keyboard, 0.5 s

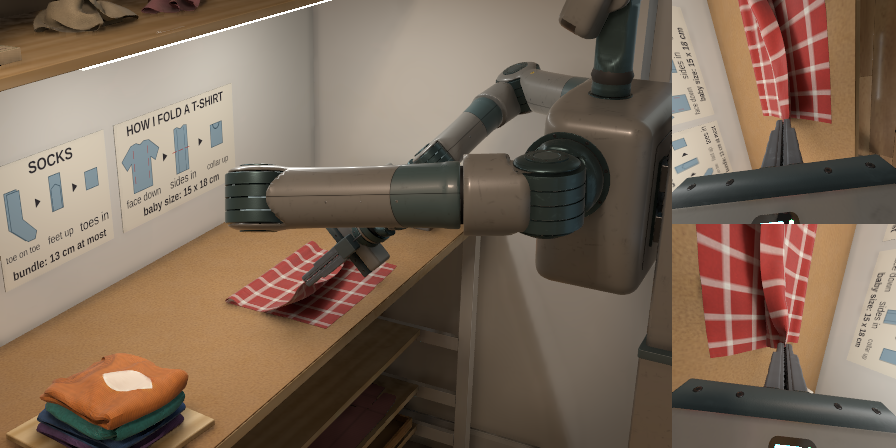R 39 810 1982, -62 70 35, -61 -71 36, 3. L -52 798 1703, -61 71 35, 61 71 -35, 1. Base. Camera 892, 0 37 93, 100 1 0

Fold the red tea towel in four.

R> d17 f29 s10 i1 j1 x3 L> d19 f36 s11 i1 j1 x1
